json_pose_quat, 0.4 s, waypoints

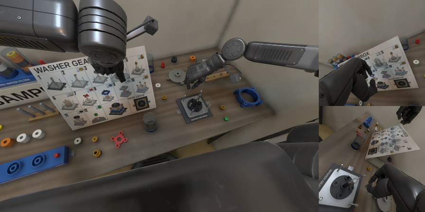R 396 -244 109, 9 -1 -100, 12 99 0, 0, tips 15 37 124, 16 56 126, 6 44 71, -10 41 63, -21 39 56. L 378 58 262, 0 -1 -100, -91 -42 0, 6, tips 17 -32 106, 18 -62 108, 6 -44 75, -10 -40 66, -22 -39 59. Base. Head -12 59. Camera 71 -16 566, 48 -11 -87, -21 -98 0
{"right": {"position": [0.396, -0.244, 0.109], "rotation": [0.046, 0.058, 0.997, -0.003], "gripper": 0.000, "thumb": [0.015, 0.037, 0.124], "index": [0.016, 0.056, 0.126], "middle": [0.006, 0.044, 0.071], "ring": [-0.010, 0.041, 0.063], "little": [-0.021, 0.039, 0.056]}, "left": {"position": [0.378, 0.058, 0.262], "rotation": [0.002, 0.843, -0.538, 0.002], "gripper": 0.006, "thumb": [0.017, -0.032, 0.106], "index": [0.018, -0.062, 0.108], "middle": [0.006, -0.044, 0.075], "ring": [-0.010, -0.040, 0.066], "little": [-0.022, -0.039, 0.059]}, "base": [0.000, 0.000, 0.000], "head": [-0.208, 1.027]}

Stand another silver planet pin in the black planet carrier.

{"right": {"position": [0.364, -0.258, 0.090], "rotation": [0.041, -0.056, 0.998, 0.005], "thumb": [0.016, 0.041, 0.123], "index": [0.017, 0.052, 0.125], "middle": [0.006, 0.044, 0.070]}, "left": {"position": [0.379, 0.058, 0.263], "rotation": [0.002, 0.843, -0.538, 0.003], "thumb": [0.017, -0.032, 0.107], "middle": [0.006, -0.043, 0.074], "little": [-0.021, -0.039, 0.059]}}
